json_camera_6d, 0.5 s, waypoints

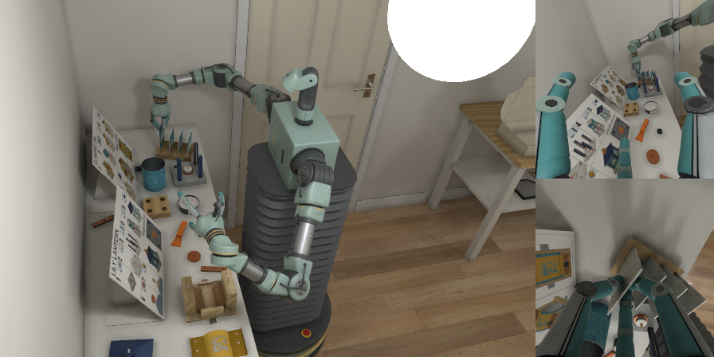R -501 -237 2291, -12 75 65, 99 13 3, 0, tips 0 -8 146, 5 5 145, -5 5 146. L -229 88 1596, -43 -56 71, 89 -39 23, 142, tips 0 82 147, 71 -41 147, -71 -41 147. Base. Camera 1491, 9 -76 -65
{"right": {"position": [-0.501, -0.237, 2.291], "rotation": [0.066, -0.648, 0.759, 0.990, 0.135, 0.029], "gripper": 0.000, "thumb": [0.000, -0.008, 0.146], "index": [0.005, 0.005, 0.145], "middle": [-0.005, 0.005, 0.146]}, "left": {"position": [-0.229, 0.088, 1.596], "rotation": [-0.140, -0.730, -0.669, 0.892, -0.386, 0.234], "gripper": 0.142, "thumb": [0.000, 0.082, 0.147], "index": [0.071, -0.041, 0.147], "middle": [-0.071, -0.041, 0.147]}, "base": [0.000, 0.000, 0.000]}

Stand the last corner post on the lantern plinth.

{"right": {"position": [-0.502, -0.231, 2.294], "rotation": [0.063, -0.648, 0.759, 0.990, 0.135, 0.032], "gripper": 0.015, "thumb": [0.000, 0.011, 0.135], "index": [-0.015, -0.008, 0.129], "middle": [0.015, -0.009, 0.129]}, "left": {"position": [-0.229, 0.088, 1.596], "rotation": [-0.140, -0.729, -0.670, 0.892, -0.386, 0.234], "gripper": 0.142, "thumb": [0.000, 0.082, 0.147], "index": [0.071, -0.041, 0.147], "middle": [-0.071, -0.041, 0.147]}, "base": [0.000, 0.000, 0.000]}
